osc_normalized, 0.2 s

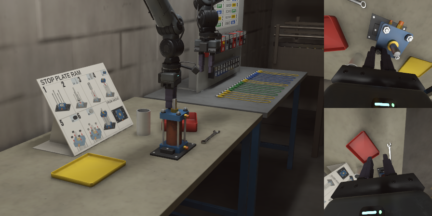R 304 -312 255, 0 0 -100, -100 1 0, 30. L 333 -32 167, 1 0 -100, -13 99 0, 20. Base. Camera -312 1336 564, 43 -86 -26, -89 -45 1

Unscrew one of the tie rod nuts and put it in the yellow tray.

[0.000, 0.000, 0.000, 0.000, 0.000, 0.000, 0.36, 0.000, 0.000, 0.000, 0.000, 0.001, -0.038, 0.83, 0.000, 0.000, 0.000]
